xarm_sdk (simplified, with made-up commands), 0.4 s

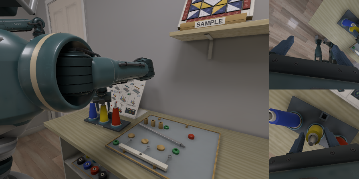R 529 -66 907, 35 13 -93, 36 -93 0, 55. L 494 308 1231, 0 0 -100, 0 -100 0, 110. Base. Camera -224 -430 1217, 96 20 -22, 20 -98 -1
right.set_servo_cartesian([528.6, -65.6, 907.5, 179.9, -21.7, 20.9])
right.set_gripper_position(429)
left.set_servo_cartesian([494.4, 307.8, 1230.8, 180.0, 0.0, 0.1])
left.set_gripper_position(850)
base.move(0.0, 0.0, 0.0)

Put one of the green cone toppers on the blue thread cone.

right.set_servo_cartesian([520.6, -81.3, 973.1, 179.9, -21.8, 20.9])
left.set_servo_cartesian([494.1, 307.8, 1230.9, 180.0, 0.0, 0.1])
